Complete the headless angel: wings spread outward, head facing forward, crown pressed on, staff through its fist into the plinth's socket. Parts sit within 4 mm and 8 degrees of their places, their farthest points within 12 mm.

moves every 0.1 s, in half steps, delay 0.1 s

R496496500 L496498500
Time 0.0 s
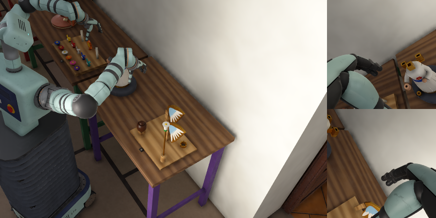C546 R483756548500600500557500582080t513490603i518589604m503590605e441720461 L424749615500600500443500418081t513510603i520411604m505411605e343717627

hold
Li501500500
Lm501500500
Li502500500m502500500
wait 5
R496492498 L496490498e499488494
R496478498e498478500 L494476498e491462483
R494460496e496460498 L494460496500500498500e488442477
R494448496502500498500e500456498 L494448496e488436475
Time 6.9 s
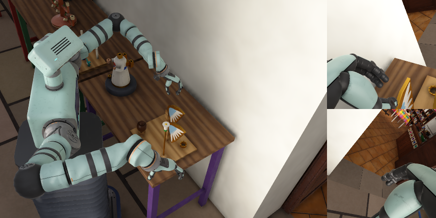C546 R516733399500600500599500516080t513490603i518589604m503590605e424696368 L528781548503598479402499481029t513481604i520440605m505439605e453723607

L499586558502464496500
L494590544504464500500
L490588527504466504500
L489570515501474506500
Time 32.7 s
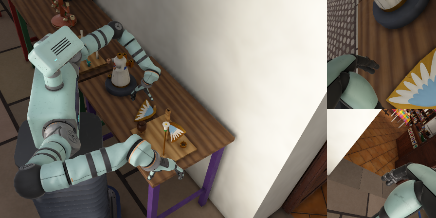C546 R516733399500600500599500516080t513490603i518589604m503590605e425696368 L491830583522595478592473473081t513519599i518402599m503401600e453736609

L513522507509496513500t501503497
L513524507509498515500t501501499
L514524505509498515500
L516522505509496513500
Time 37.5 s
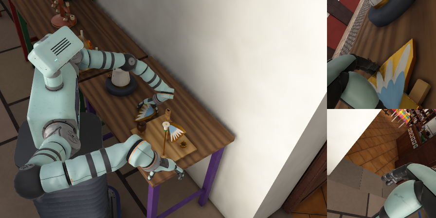C546 R516733399500600500599500516080t513490603i518589604m503590605e425696368 L499856587496600496597502477081t513516601i518409603m503408604e469764582

L498508502
L498510500
Lt499485503m501510501
hold
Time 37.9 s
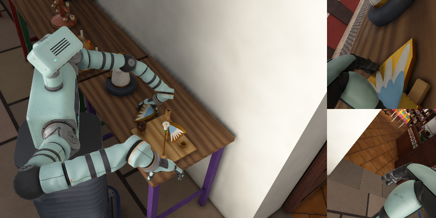C546 R516733398500600500599500516080t513490603i518589604m503590605e425696368 L499856586496600496597503478081t513516601i518408603m503407604e469765581

hold
L496502502
L496496502
L496488502
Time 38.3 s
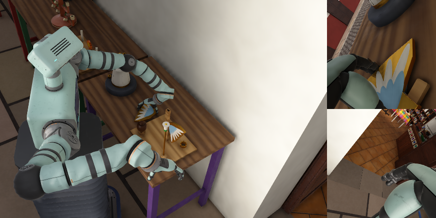C546 R516733398500600500599500516080t513490603i518589604m503590605e425697368 L499856587496600496597503478081t513515601i518408603m504407604e469764581

L496478502
L496470500
L498466500
L498468500
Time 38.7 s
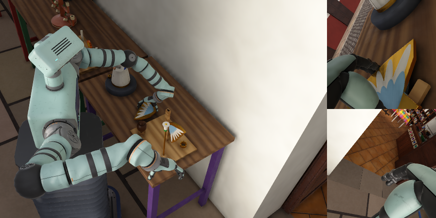C546 R516733399500600500599500516080t513490603i518589604m503590605e424696368 L499851587496600496597503477081t513514601i518408603m504407604e469760584

L498474500
L498484500
hold
Lt498487503i499515504m500512502
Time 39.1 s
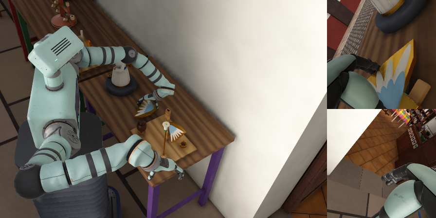C546 R516733399500600500599500516080t513490603i518589604m503590605e424696368 L499847587496600496597503477081t513515601i518408603m504407604e470756586

hold
hold
L496488500498498498500
L496478500495494494500
L496468498491492487500
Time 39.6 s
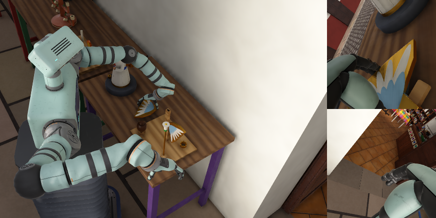C546 R516733399500600500599500516080t513490603i518589604m503590605e424696368 L498847586497600495598502478081t513516601i518409603m504408604e469755587

L496460498487490483500
L496458496485488483500
L495458492483488483500
L495462490482490480500
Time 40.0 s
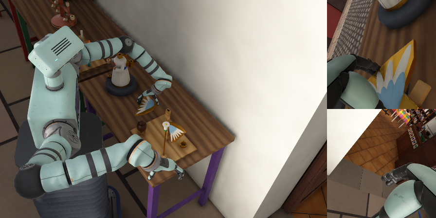C546 R516733399500600500599500516080t513490603i518589604m503590605e424696368 L499839585509599487598489486081t512516601i518409603m504408604e464747597

L497468490482490480500
L495472490481488482500t500486503i499513503
L495474492481488482500
L495476492481488482500
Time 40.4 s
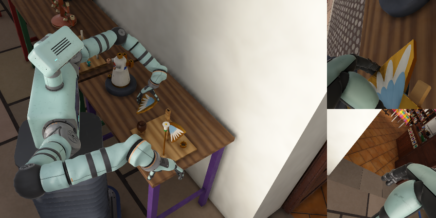C546 R516733399500600500599500516080t513490603i518589604m503590605e425696368 L499832582525594476596474497081t513516601i518409603m504408604e455741607

L497476490483488483500
L497476488483488483500
L497476488484488481500
L495478486484486481500
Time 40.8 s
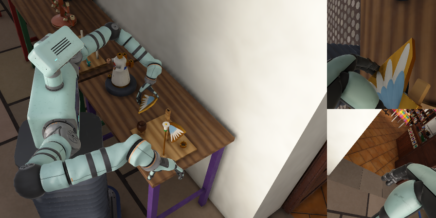C546 R516733399500600500599500516080t513490603i518589604m503590605e425696368 L499827580540586467592461510081t514515601i518409603m504408604e446740613

L495478486485486483500
L497480486485486485500t498488503
L497482486485486485500
L497486490489490487500
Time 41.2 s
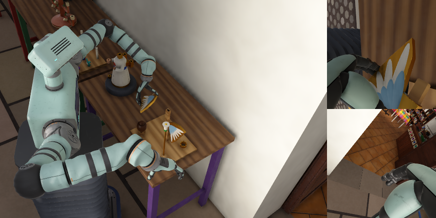C546 R516733399500600500599500516080t513490603i518589604m503590605e425696368 L499822577554575463584451524081t514515601i518409603m504408604e437739617

L497490494493494491500
L496494496496496496500
hold
hold
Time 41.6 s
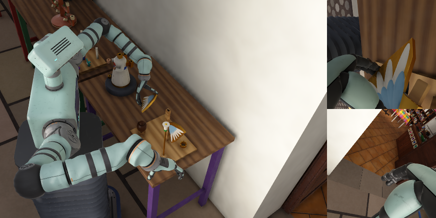C546 R516733399500600500599500516080t513490603i518589604m503590605e425696368 L499820575562569462579447532081t513516601i518409603m504408604e433739619

L498504504500496504500
L495512510501492512500
L493518517502486518500
L490526523504480524500t497487503
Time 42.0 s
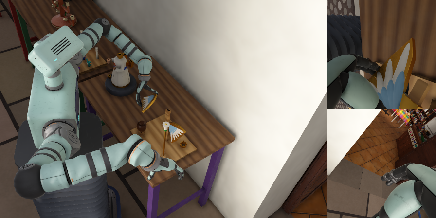C546 R516733399500600500599500516080t513490603i518589604m503590605e425696368 L498822576560572464580450534081t513516601i518409603m504408604e434739619

L488530523504478526500
L490530525504478526500
L490532525504478528500
L490532525504478528500
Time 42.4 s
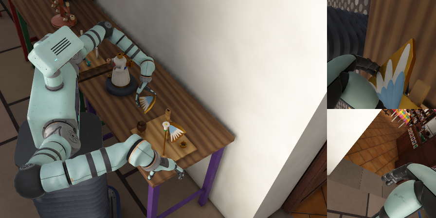C546 R516733399500600500599500516080t513490603i518589604m503590605e425696368 L496829581550583475581465546081t512516601i518409603m504408604e438742617

L490532525504478528500
L490532527504478528500
L492532527506478529500
L492532525506478529500
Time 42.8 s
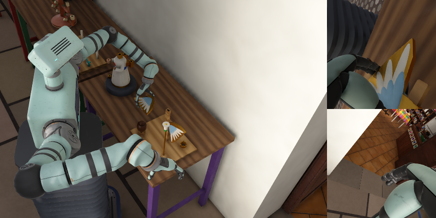C546 R516733399500600500599500516080t513490603i518589604m503590605e425696368 L494837588533593484578482559081t512516601i518409603m504408604e443748614

L490534525504478526500
L490534525504478526500
L492534527506478527500
L492536523504480524500
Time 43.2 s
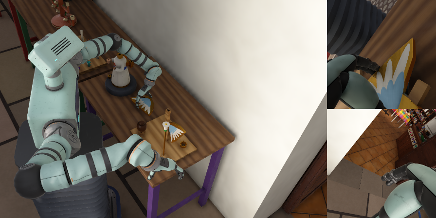C546 R516733399500600500599500516080t513490603i518589604m503590605e425696368 L492846594514599491570496572081t512516601i518409603m504408604e449755609

L493536513503486516500t499488503
L498530506
L498516504
L498504502502500500500
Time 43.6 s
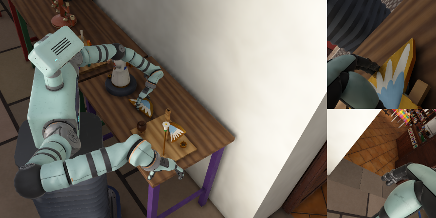C546 R516733399500600500599500516080t513490603i518589604m503590605e425696368 L491854597502600494562503579081t512516601i518409603m504408604e453764602

L498498500
hold
hold
L498504500
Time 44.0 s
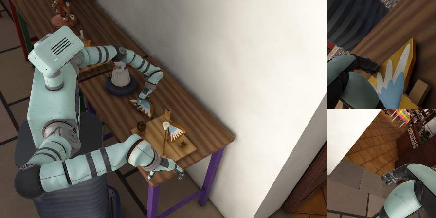C546 R516733399500600500599500516080t513490603i518589604m503590605e424696368 L490855598502600495562503579081t512516601i518409603m504408604e454765601

L498510500
L498510500
L498510500
L498510500
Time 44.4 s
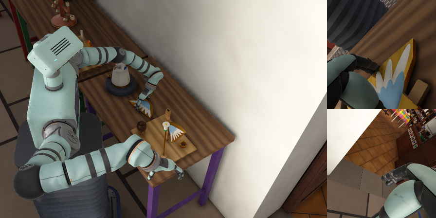C546 R516733398500600500599500516080t513490603i518589604m503590605e425696368 L490856597502600495562503579081t512516601i518409603m504408604e454767600

hold
hold
L498504500
L498496500
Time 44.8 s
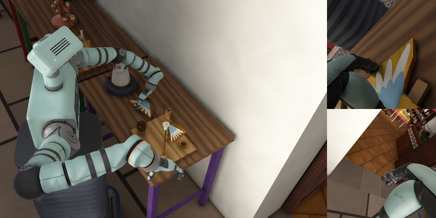C546 R516733398500600500599500516080t513490603i518589604m503590605e425697368 L491856597502600495562503579081t512516601i518409603m504408604e454767599

L498488502500498494500
L498478500499494488500t500488503i500514504m499512502
L499458494496494482500
L499444486490494477500
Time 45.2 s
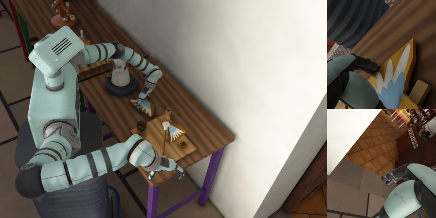C546 R516733399500600500599500516080t513490603i518589604m503590605e425697368 L491853597508600495560499580081t513516601i518409603m503408605e451763604

L506442476488492473500
L515444469490490471500
L521450466490488471500e464466527
L521458464493488469500
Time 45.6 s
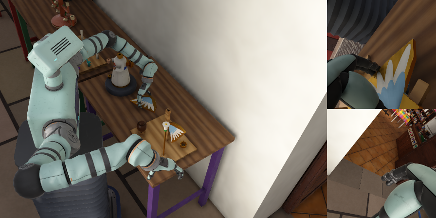C546 R516733399500600500599500516080t513490603i518589604m503590605e425696368 L494841592529595489553493584081t514516601i518409603m503408605e441753614

L519464463495488469500
L517468465496488472500
L515468467498488470500
L515470467498486470500t497488503
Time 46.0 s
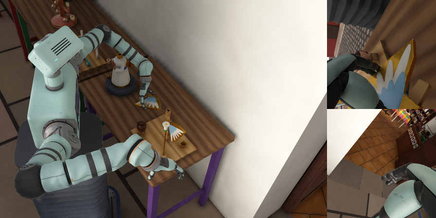C546 R516733399500600500599500516080t513490603i518589604m503590605e425697368 L500834584551586491543485589081t514516601i518409603m503408605e433748618

L515470469498486470500
L515470469498488470500
L515470467498488470500
L515470467498488470500
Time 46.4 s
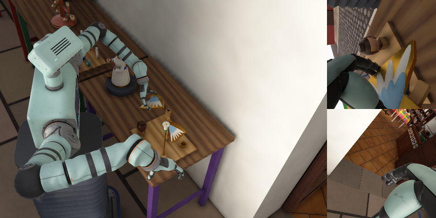C546 R516733399500600500599500516080t513490603i518589604m503590605e425697368 L504827577569572496529477593081t513516601i518410604m503409605e428746621

L517468465497490470500
L519468463495490469500
L523468460495490469500
L528466456495490469500
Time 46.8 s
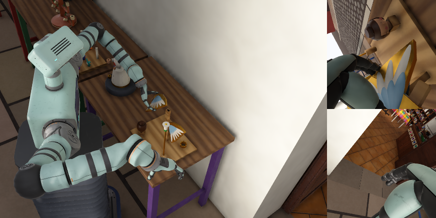C546 R516733399500600500599500516080t513490603i518589604m503590605e425697368 L509820570584554501515474595081t513516601i518410604m503409605e425747621

L532468454493488469500
L536470457492486471500i500513503m501511502
L537472461496482474500
L537476467500480476500
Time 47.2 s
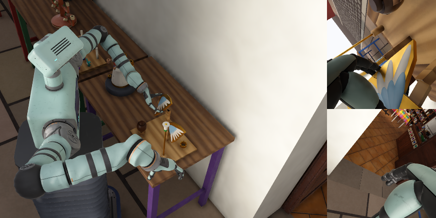C546 R516733399500600500599500516080t513490603i518589604m503590605e425697368 L517813560593535508500478597081t513517601i518410604m504409605e430750619

L534480473504478478500
L532484479506476478500
L529488484508474481500
L527490488509474483500
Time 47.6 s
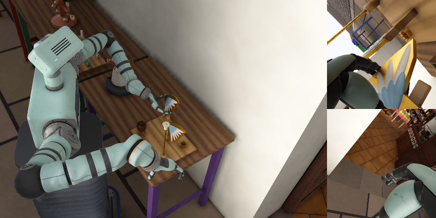C546 R516733399500600500599500516080t513490603i518589604m503590605e425697368 L525809555595519526479476595081t513517601i519410604m504409605e439754615

L525500494511474485500
L522512500513474485500
L518520501513474485500
L514526503511478487500
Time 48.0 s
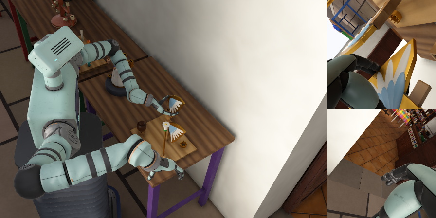C546 R516733399500600500599500516080t513490603i518589604m503590605e425696368 L531810555589505545458472586081t513517601i519410604m504409605e445763608

L506532502507486489500
L500534500503492488500e502536476
L498520500e503520484
L498504502
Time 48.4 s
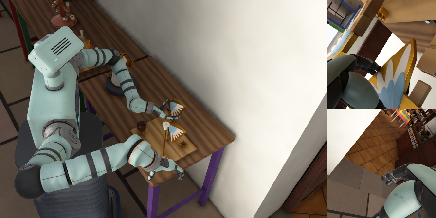C546 R516733399500600500599500516080t513490603i518589604m503590605e425696368 L533817555584495554447472580081t513517601i519410604m504409605e447773602

hold
hold
L498498500
L496500498
L492502495500500498500
